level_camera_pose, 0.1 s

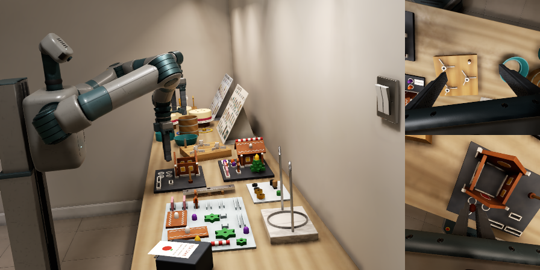R -198 558 1979, 0 100 0, 32 0 -95, 16. L -151 418 2323, 0 100 0, -40 0 92, 128. Base. Camera 643, -2 23 97, 100 8 0
R451639745500600500532500405016 L462604831500600500460500592128 B500500500

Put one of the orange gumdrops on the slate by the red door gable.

R450641745500600500532500405013
